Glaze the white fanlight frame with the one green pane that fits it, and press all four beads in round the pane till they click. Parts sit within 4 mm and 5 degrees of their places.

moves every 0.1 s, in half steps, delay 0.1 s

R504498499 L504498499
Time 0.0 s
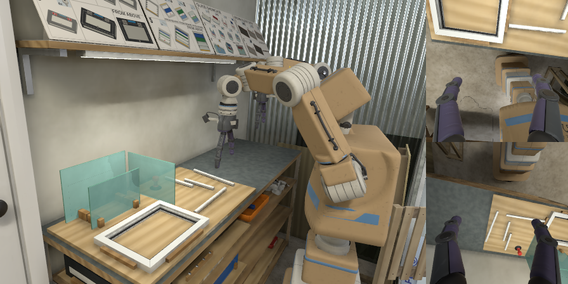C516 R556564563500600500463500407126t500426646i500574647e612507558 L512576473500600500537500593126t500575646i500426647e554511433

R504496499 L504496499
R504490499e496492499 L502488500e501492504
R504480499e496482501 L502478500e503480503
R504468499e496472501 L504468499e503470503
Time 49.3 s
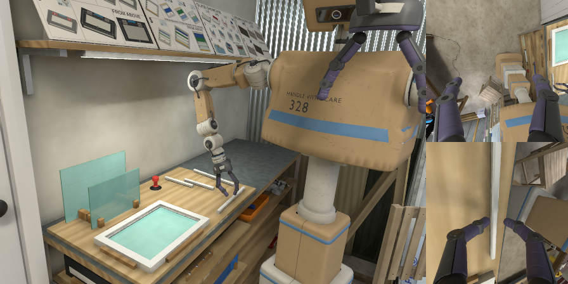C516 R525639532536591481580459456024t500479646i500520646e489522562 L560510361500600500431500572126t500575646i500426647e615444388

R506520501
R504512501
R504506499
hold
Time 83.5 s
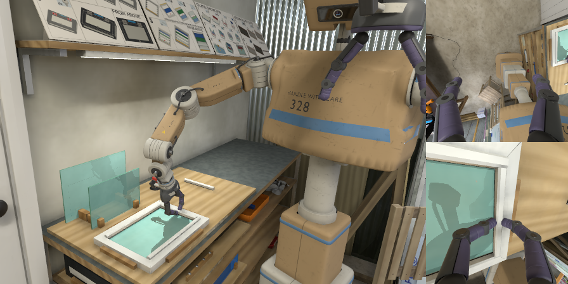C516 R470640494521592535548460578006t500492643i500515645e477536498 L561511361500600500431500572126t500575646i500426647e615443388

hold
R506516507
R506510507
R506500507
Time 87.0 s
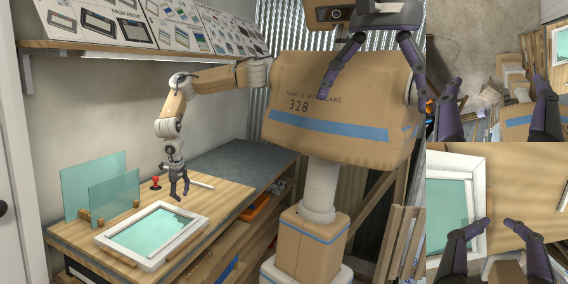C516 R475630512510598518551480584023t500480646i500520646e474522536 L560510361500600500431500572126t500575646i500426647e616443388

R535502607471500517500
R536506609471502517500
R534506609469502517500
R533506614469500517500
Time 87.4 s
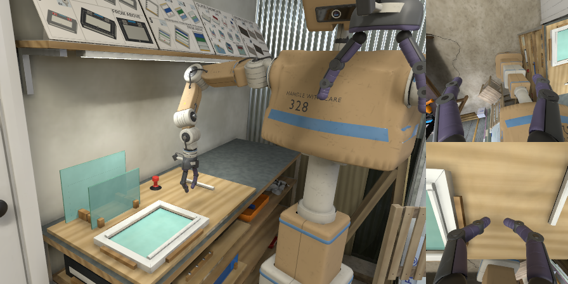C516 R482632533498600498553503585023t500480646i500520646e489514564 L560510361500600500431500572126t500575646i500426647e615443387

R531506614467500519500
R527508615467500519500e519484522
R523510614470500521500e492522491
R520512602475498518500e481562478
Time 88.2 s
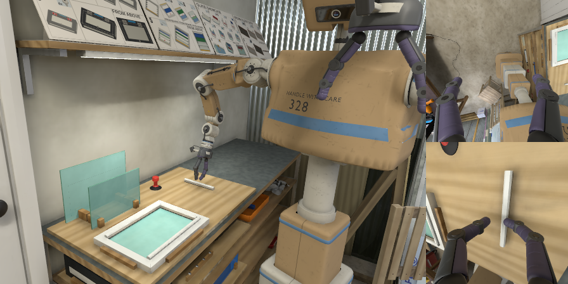C516 R489636569479592467548539578023t500480646i500520646e495525567 L560510361500600500431500572126t500575646i500426647e615443387

R507502503498500502500
R504498499
hold
hold
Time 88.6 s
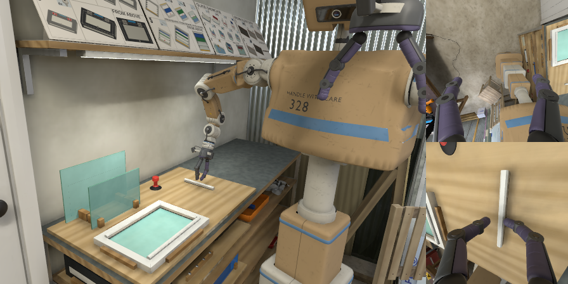C516 R489637569478591466548540578023t500480646i500520646e495526567 L560511361500600500431500572126t500575646i500426647e615443387

R502504500
R502512500
R502522500498500498500
R502526500e515526501
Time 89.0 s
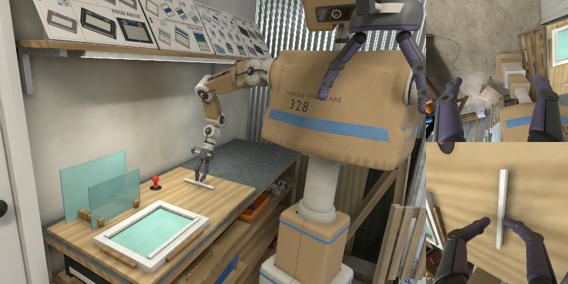C516 R489639569479591465548541578023t500480646i500520646e496530567 L560510361500600500431500572126t500575646i500426647e615443387

R502520500e513518503
R502510502e507508503
R502504500
Ri500502501
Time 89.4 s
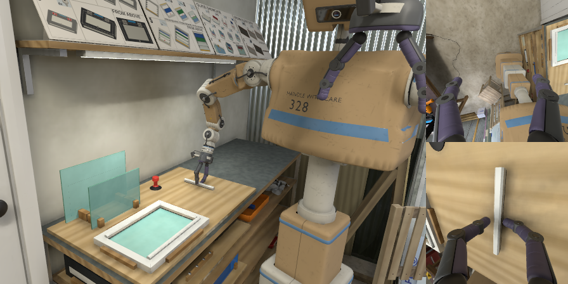C516 R489643569479591465548541578021t500480646i500518645e498532567 L560511361500600500431500572126t500575646i500426647e615444388

Ri500503502
hold
Rt500505500i500499502
Ri500498501
Rt500505500i500497501
Rt500505500i500497501
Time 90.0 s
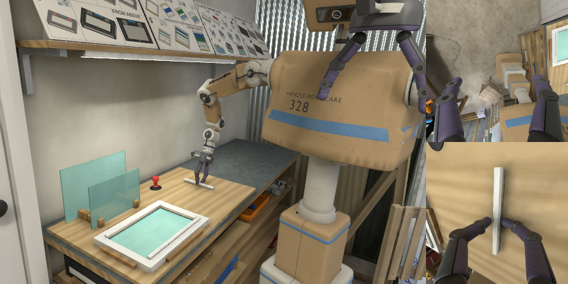C516 R489643569479591465548541578014t500484646i500515646e498532567 L560511361500600500431500572126t500575646i500426647e615444388

Rt500505500i500497501
Rt500503499i500497499
Rt500509496i500488495
Rt500514493i500480490
Rt500515492i500478489
Rt500516492i500478489
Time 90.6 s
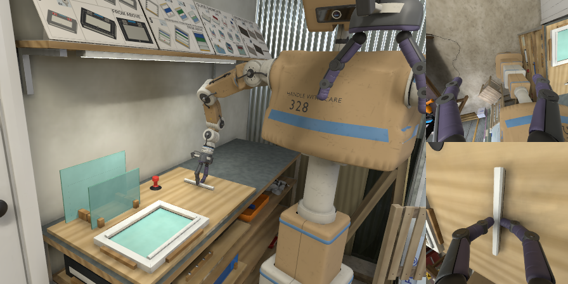C516 R489643569479591465548541578008t500487646i500512646e498532567 L560510361500600500431500572126t500575646i500426647e615444388

Rt500515493e505498505
hold
hold
hold
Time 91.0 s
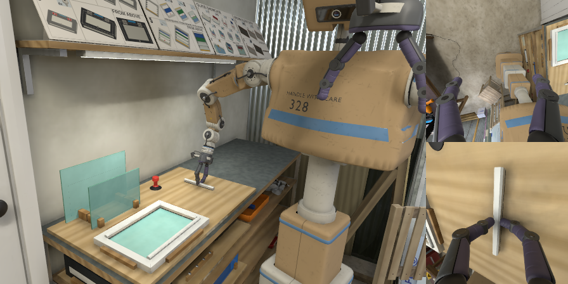C516 R489643569479591465548541578007t500488645i500512645e499532568 L560510361500600500431500572126t500575646i500426647e615443387

R502498500
hold
hold
R502494498
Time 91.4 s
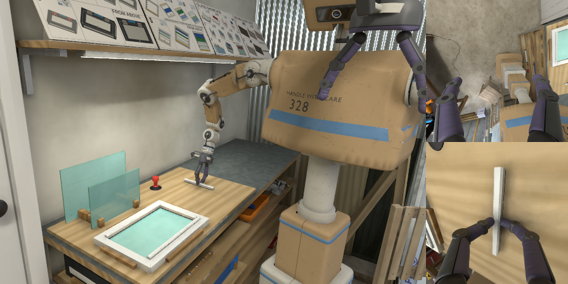C516 R489643569479591465548541578007t500488645i500512645e499532568 L560511361500600500431500572126t500575646i500426647e615443387

R500488492
R493480477
R487474460
R478472435
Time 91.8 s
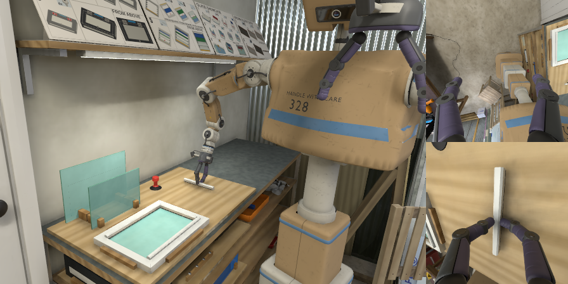C516 R488641566479591465548541578007t500488645i500512645e496526568 L560510361500600500431500572126t500575646i500426647e615444387

R472474416
R467476403
R463478397
R463480394
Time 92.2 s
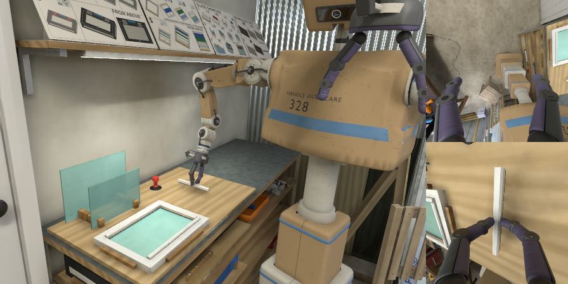C516 R481636548479591465548541577007t500488645i500512645e493516567 L560511361500600500431500572126t500575646i500426647e615443387

R463482395
R461484396500498500500
R463486395
R462486392
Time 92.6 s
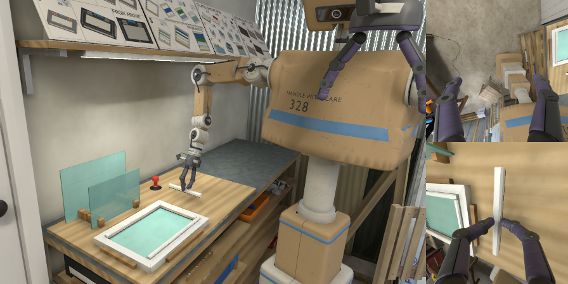C516 R473634527479591465547541578007t500488645i500512645e491515565 L560510361500600500431500572126t500575646i500426647e615443387

R462488392
R463490394
R460490392
R461490394
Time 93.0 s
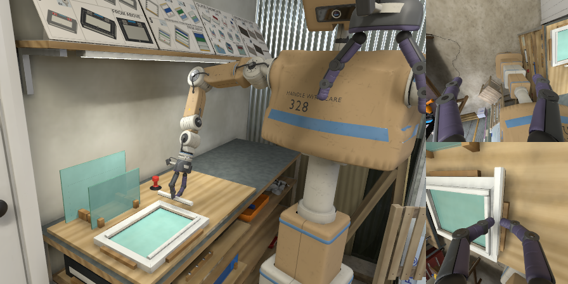C516 R464632505479591465547541578007t500488645i500512645e486522559 L560510361500600500431500572126t500575646i500426647e615443387

R463492395
R463494395
R463496395e469536423
R463496395
